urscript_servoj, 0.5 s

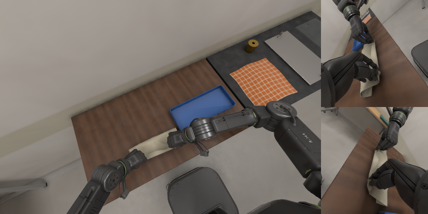R joints 59 29 -76 115 60 -62 7, 404 47 30, 0 0 -100, 27 96 0, 0, tips 12 34 105, 18 43 106, 3 39 106, -10 38 102, -23 40 92. L joints 89 73 -110 120 103 -41 -41, 405 213 31, 0 0 -100, -26 97 0, 0, tips 12 -45 102, 19 -50 107, 4 -30 100, -10 -39 103, -23 -40 92. Torso joints 674. Base. Camera 331 117 720, 36 -12 -92, -43 -90 -5
servoj([1.0248, 0.4988, -1.3289, 2.0070, 1.0395, -1.0877, 0.1285]) # right
rq_move(255) # right
set_thumb([0.012, 0.034, 0.105]) # right
set_index([0.018, 0.043, 0.106]) # right
set_middle([0.003, 0.039, 0.106]) # right
set_ring([-0.010, 0.038, 0.102]) # right
set_little([-0.023, 0.040, 0.092]) # right
servoj([1.5579, 1.2778, -1.9199, 2.0941, 1.7993, -0.7107, -0.7107]) # left
rq_move(255) # left
set_thumb([0.012, -0.045, 0.102]) # left
set_index([0.019, -0.050, 0.107]) # left
set_middle([0.004, -0.030, 0.100]) # left
set_ring([-0.010, -0.039, 0.103]) # left
set_little([-0.023, -0.040, 0.092]) # left
set_torso([0.674])
set_base([0.000, 0.000, 0.0000])

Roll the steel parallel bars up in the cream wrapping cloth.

servoj([0.9955, 0.5269, -1.3406, 2.0167, 1.0205, -1.0632, 0.1134]) # right
rq_move(198) # right
set_thumb([0.013, 0.023, 0.104]) # right
set_index([0.018, 0.055, 0.105]) # right
set_middle([0.003, 0.056, 0.106]) # right
set_ring([-0.010, 0.052, 0.102]) # right
set_little([-0.024, 0.055, 0.092]) # right
servoj([1.5251, 1.2909, -1.9295, 2.0798, 1.8031, -0.6890, -0.7565]) # left
rq_move(204) # left
set_thumb([0.013, -0.022, 0.105]) # left
set_index([0.017, -0.054, 0.105]) # left
set_middle([0.003, -0.052, 0.106]) # left
set_ring([-0.011, -0.052, 0.102]) # left
set_little([-0.024, -0.055, 0.092]) # left
set_base([0.000, 0.000, 0.0001])
